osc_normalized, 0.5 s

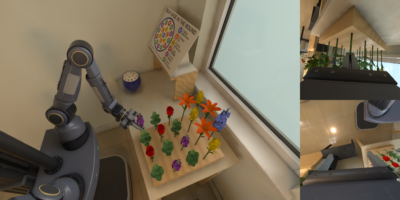R 282 -377 409, 0 0 -100, 0 100 0, 110. L 449 94 76, 67 -55 -50, 63 77 0, 5. Base. Camera 458 -298 806, 8 63 -77, 98 -20 -6

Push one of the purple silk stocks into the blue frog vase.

[0.003, 0.000, -0.001, 0.000, 0.000, 0.000, -1.00, 0.045, 0.207, 0.140, 0.011, 0.056, 0.198, 1.00, 0.000, 0.000, 0.000]
